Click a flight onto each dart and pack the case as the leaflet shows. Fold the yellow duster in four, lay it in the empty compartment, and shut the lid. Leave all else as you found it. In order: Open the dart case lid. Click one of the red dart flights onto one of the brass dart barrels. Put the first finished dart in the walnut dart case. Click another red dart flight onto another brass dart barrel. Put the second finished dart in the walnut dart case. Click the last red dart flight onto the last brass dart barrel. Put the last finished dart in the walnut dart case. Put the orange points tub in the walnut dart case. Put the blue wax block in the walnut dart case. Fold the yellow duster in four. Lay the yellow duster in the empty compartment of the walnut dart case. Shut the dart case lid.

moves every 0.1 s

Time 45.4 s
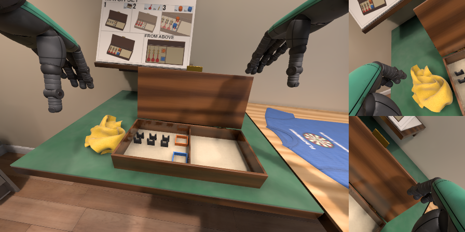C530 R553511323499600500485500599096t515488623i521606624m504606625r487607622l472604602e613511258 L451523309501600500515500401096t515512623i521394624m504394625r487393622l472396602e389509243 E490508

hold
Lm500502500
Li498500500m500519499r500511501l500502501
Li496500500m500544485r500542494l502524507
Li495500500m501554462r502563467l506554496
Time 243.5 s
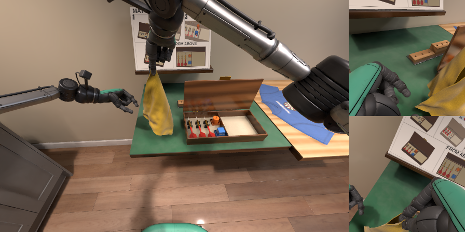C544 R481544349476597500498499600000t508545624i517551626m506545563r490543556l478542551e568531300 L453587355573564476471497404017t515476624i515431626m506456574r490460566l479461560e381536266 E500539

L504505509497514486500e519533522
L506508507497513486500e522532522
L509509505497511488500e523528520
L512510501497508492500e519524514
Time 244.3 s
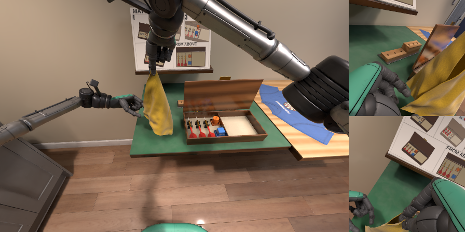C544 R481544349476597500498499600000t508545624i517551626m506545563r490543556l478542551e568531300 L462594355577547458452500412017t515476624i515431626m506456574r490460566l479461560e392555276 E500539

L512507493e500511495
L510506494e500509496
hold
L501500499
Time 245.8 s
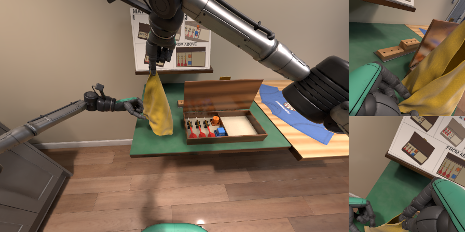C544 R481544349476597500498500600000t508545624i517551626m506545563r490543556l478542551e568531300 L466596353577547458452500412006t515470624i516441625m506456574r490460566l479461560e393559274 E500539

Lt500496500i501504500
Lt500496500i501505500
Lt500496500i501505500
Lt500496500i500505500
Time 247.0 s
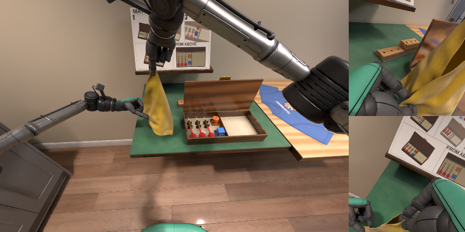C544 R481544349476597500498499600000t508545624i517551626m506545563r490543556l478542551e568531300 L466596353577547458452500412000t515462625i518448626m506456572r490460564l479461558e393559274 E500539

Lm500500497r500500497l501500497
Lm500500497r500500497l501500497
Lm500500497r500500497
Lt503474489m500500497r500500497l500500498
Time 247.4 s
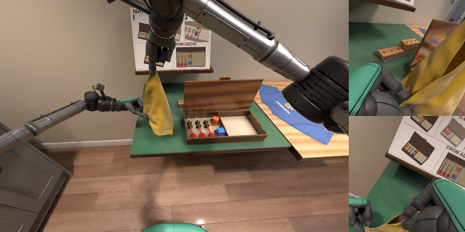C544 R481544349476597500498499600000t508545624i517551626m506545563r490543556l478542551e568531300 L466596353577547458452500412000t515462625i517449625m506456569r490460561l479461555e393559274 E500539

Lm500500497r500500497l500500498
Lm500500497l500499498
Lm500500497r500499498l500499498
R501499498500501501500 L498498501501501500500m500500497
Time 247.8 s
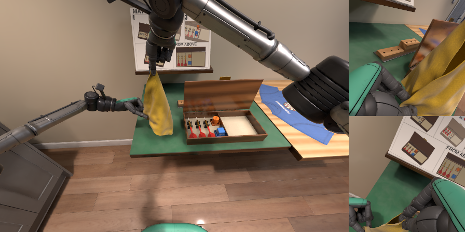C544 R481544349476597500498499600000t508545624i517551626m506545563r490543556l478542551e568531300 L466596353577547458452500412000t515463625i517450625m506456565r491460558l479460552e393559274 E500539

R502499495501503502500 L494494503503503502500m500499498r499499498l500499499
R503498492501504502500 L489490506506505504500r499499499
R503498489501506503500 L486487507508506505500m500499499l500499499
R503498487502507505500 L485486508509507506500r500499499l500499499
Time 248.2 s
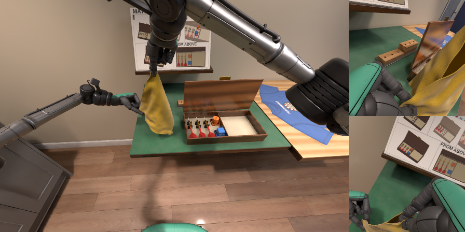C544 R482543346471596504506498600000t508545624i517551625m506545563r490543556l478542551e570532299 L461592356571556457445505416000t515463625i517449625m506455563r490459557l478459551e394557276 E500539

R502499486502508505500 L484483509511509507500r500499499
R501500485502509505500 L484481510512510508500r500498499
R498501484502510506500 L484480510513510508500
R496503484502511507500 L485480510514511509500
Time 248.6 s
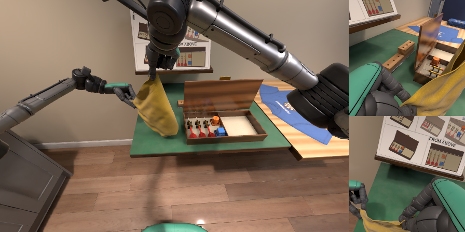C544 R482543340465593511518495598000t508545624i517550625m506545563r490543556l478542551e572534299 L454586360560569459435512425000t515462625i517449625m506455563r490457556l478458551e396552281 E500539

R494504483503512507500 L486479510515512510500
R492505483503512507500i504477489 L487479510516513510500
R490506483503512508500 L489480509516513510500
R488507483503512508500e486502503 L491481508516512510500
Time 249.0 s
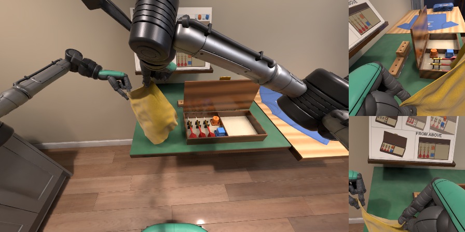C544 R477545333457587524538494592000t506546623i518545624m506545563r490543556l478542551e569536300 L448577365539587469418517445000t514462625i517449625m506455563r490457556l478458551e400545286 E500539

R486508483503512507500e483499503 L493482508516512510500
R484510484503512507500e480495503 L494483508516513510500
R482512484502512507500e479492503 L496483508516513510500
R481514485502512507500e475488502 L498485507516512510500
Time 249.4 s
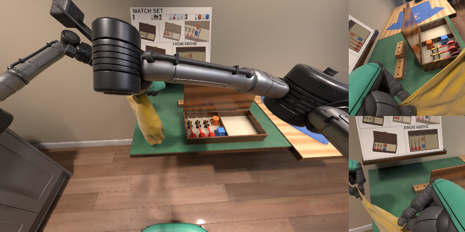C544 R470550326454581535555495584000t505547623i518544623m506545563r490543556l478542551e561534301 L445570369521597485408514465000t514462625i517449625m506455563r490457556l478458551e403539289 E500539

R479514486503511507500e474485501 L500485506515512509500
R478515487503511507500e472488500 L502487505514511509500
R478516488502510506500e470498499 L505488504513510509500
R478515490502509506500e470503498 L506489503512509508500
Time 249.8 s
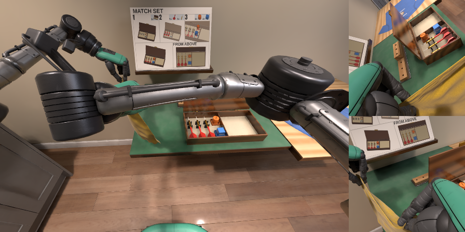C544 R461556322453575546567497574000t505547623i518544623m506545563r490543556l478542551e548530301 L445565372506600504402507483000t514462625i517449625m506455563r490457556l478458551e404534289 E500539

R479515492501508505500e472499497 L506490501511509506500e497492498
R481513494501507504500e475496496 L506492500509508505500
R483511496501506504500e480500496 L506492499508506504500
R488508497501504503500 L505495499506504504500
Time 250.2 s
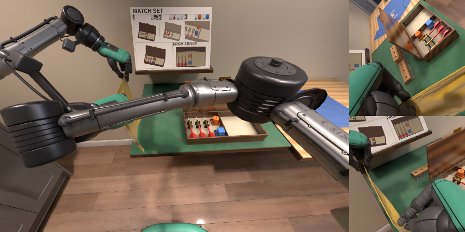C544 R453562320453571553575500566000t505547623i518544623m506545563r490543556l478542551e537530299 L448562372500599516400501494000t513462625i517450625m506455563r490457556l478458551e403532289 E500539

R494504499 Lt504475490
hold
L501500500
hold
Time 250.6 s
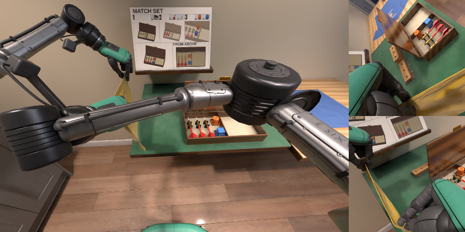C544 R452562320453571553575500566000t505547623i518544623m506545563r490543556l478542551e535531299 L448561372499598518400500494000t513462625i517450625m506455563r490457556l478458551e402531288 E500539

hold
hold
hold
hold
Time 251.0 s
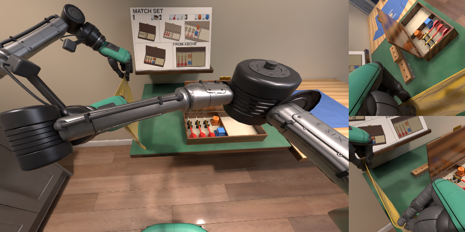C544 R452562320453571553575500566000t505547623i518544623m506545563r490543556l478542551e535531299 L448561372499598518400500494000t513462625i517450625m506455563r490457556l478458551e402531288 E500539

hold
hold
hold
hold
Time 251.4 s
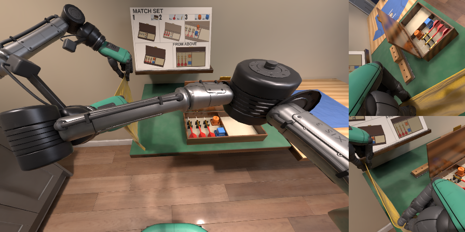C544 R452562320453571553575500566000t505547623i518544623m506545563r490543556l478542551e535531299 L448561372499598518400500494000t513462625i517450625m506455563r490457556l478458551e402531288 E500539

hold
hold
hold
hold
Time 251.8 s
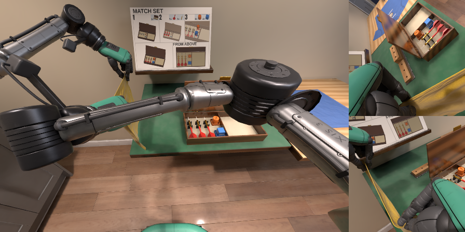C544 R452562320453571553575500566000t505547623i518544623m506545563r490543556l478542551e535531299 L448561372499598518400500494000t513462625i517450625m506455563r490457556l478458551e402531288 E500539

hold
hold
hold
hold
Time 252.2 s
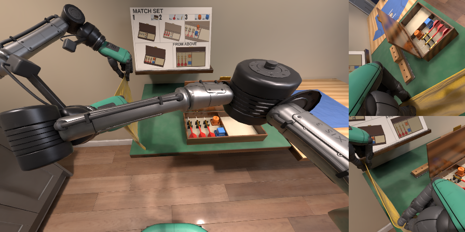C544 R452562320453571553575500566000t505547623i518544623m506545563r490543556l478542551e535531299 L448561372499598518400500494000t513462625i517450625m506455563r490457556l478458551e402531288 E500539

hold
hold
hold
hold
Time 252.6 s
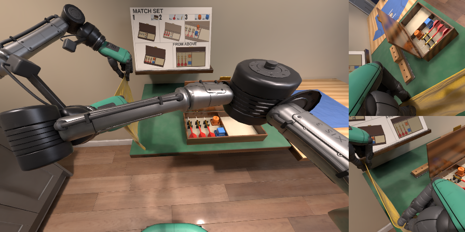C544 R452562320453571553575500566000t505547623i518544623m506545563r490543556l478542551e535531299 L448561372499598518400500494000t513462625i517450625m506455563r490457556l478458551e402531288 E500539

hold
hold
R506508500 L505508499
R512517500 L511517498
R517521501 L517522498
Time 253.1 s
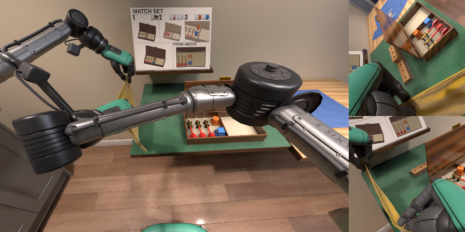C544 R454566320453571553575500566000t505547623i518544623m506545563r490543556l478542551e538533300 L450565372499598517400500494000t513462625i517450625m506455563r490457556l478458551e402533288 E500539

R521521501e519516503 L521522499
R525518501e524520503 L526519500
R528516501 L528516501
R529515502 L529514501
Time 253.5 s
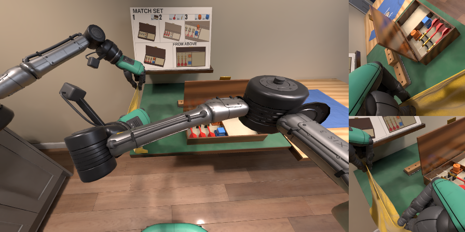C544 R464574320453571553575500566000t505547623i518544623m506545563r490543556l478542551e548540301 L460573372499598517400500494000t513462625i517450625m506455563r490457556l478458551e405537290 E500539

R529514502 L529513501
R528515501500501500500 L529515501
R527515501e526503498 L528515501e513503507
R526516502e527501498 L527516501
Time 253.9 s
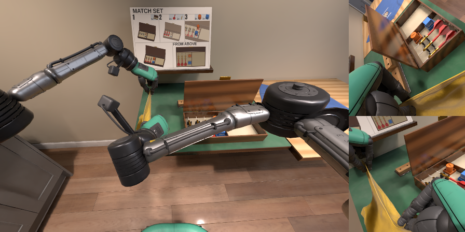C544 R477580321453570554575500566000t505547623i518544623m506545563r490543556l478542551e560542300 L473580373499598517400500494000t513462625i517450625m506455563r490457556l478458551e411539293 E500539

R526517502e527501497 L526517501
R526518501 L526519501
R526517501e527513492 L526517502
R526517501e531520489 L527517501
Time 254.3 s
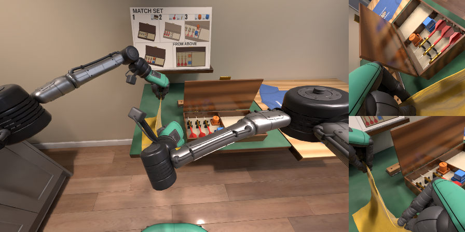C544 R488588322454570554575500566000t505547623i518544623m506545563r490543556l478542551e571545298 L484588373499599517400500494000t513462625i517450625m506455563r490457556l478458551e418542296 E500539

R526517501e532525485 L526517501
R524516501e530524484 L524517501
R521513501e525519484 L521513501
R512508501 L512508500
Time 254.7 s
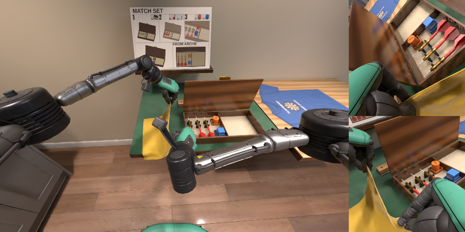C544 R498595322454571553575500566000t505547623i518544623m506545563r490543556l478542551e583554291 L494595374498599517400499494000t513462625i517450625m506455563r490457556l478458551e425544298 E500539

L504502500
hold
hold
hold
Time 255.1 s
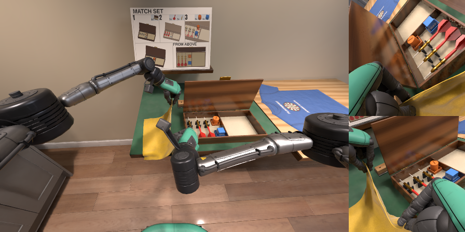C544 R499596323454571554575500566000t505547623i518544623m506545563r490543556l478542551e585555291 L495595374499598518400500494000t513462625i517450625m506455563r490457556l478458551e426545298 E500539

hold
L500499500
L500499500
hold
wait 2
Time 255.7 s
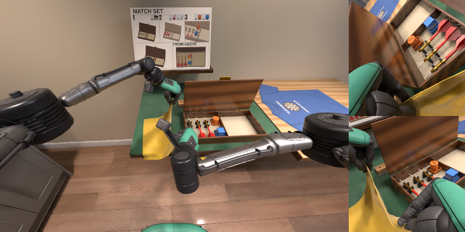C544 R499596323454571554576500566000t505547623i518544623m506545563r490543556l478542551e584555291 L495595374499598518400500494000t513462625i517450625m506455563r490457556l478458551e426545298 E500539

R491503498500500498500e488510502 L490503499500500496500
R480507498501500494500e475519504 L478507498500500493500
R472511498501500492500e464518507 L469512497501500491500
R469512497501500491500e459511508 L467513497501500489500
